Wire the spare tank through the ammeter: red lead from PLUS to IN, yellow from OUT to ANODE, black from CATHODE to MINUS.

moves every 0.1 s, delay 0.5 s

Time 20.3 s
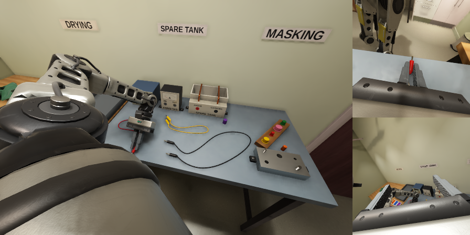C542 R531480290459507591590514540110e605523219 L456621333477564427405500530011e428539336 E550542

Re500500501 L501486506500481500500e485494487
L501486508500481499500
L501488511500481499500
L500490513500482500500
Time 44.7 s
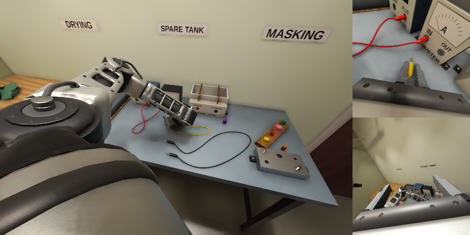C542 R531480290459507591591514540110e605523219 L489622384459562567585500552017e455544345 E550542

hold
hold
hold
hold
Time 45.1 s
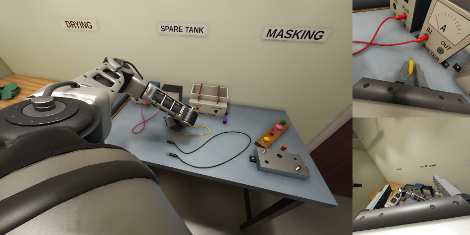C542 R531480290459507591591514540110e605523219 L490622384459562567585500552016e455544345 E550542

L500496501500503500500
L500491501500506500500
L500483501500511500500
L501477500500516500500
L501475500500518500500
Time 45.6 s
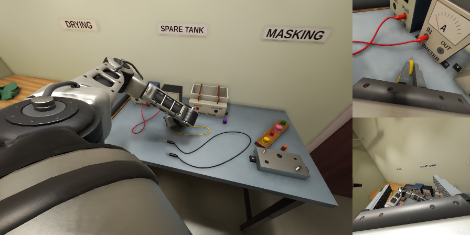C542 R531480290459507591590514540110e605523219 L490622384459562567585500552011e455544345 E550542

L502475501500518500500
L504476502500518500500
L506478502500518500500
L508492506500518500500
